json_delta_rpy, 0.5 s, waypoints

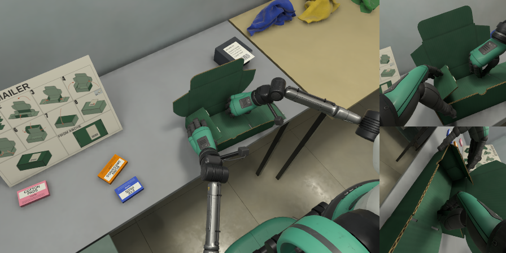R 572 -51 820, 36 -13 -93, 24 97 -4, 0, tips 18 42 123, 19 56 126, 5 49 123, -12 47 119, -26 49 108. L 520 114 877, 37 -40 -84, -91 3 -41, 96, tips 16 11 124, 22 -100 125, 4 -107 125, -12 -107 122, -28 -104 102. Base. Camera 124 456 1777, 44 -29 -85, -52 -85 2

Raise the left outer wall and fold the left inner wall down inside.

{"right": {"position": {"x": 0.2, "y": -4.1, "z": -15.3}, "rotation": {"roll": -0.7, "pitch": 1.3, "yaw": 0.0}, "thumb": {"thumb_x": 1.8, "thumb_y": 28.5, "thumb_z": -14.8}, "index": {"index_x": 0.6, "index_y": -22.5, "index_z": -10.1}, "middle": {"middle_x": 0.2, "middle_y": -5.3, "middle_z": -2.5}, "ring": {"ring_x": 0.7, "ring_y": -0.8, "ring_z": 0.1}, "little": {"little_x": -0.8, "little_y": 0.3, "little_z": 0.1}}, "left": {"position": {"x": 1.9, "y": -1.7, "z": -3.0}, "rotation": {"roll": 0.0, "pitch": 0.4, "yaw": -0.2}, "grip": 0.98, "thumb": {"thumb_x": -0.3, "thumb_y": -0.4, "thumb_z": -0.1}, "index": {"index_x": 0.0, "index_y": 9.1, "index_z": 2.1}, "middle": {"middle_x": -0.3, "middle_y": -0.4, "middle_z": 0.4}, "ring": {"ring_x": 0.0, "ring_y": -0.2, "ring_z": -0.1}, "little": {"little_x": -0.1, "little_y": 0.0, "little_z": 0.0}}, "base": {"forward": -0.1, "left": 0.0, "turn_left": 0.0}}
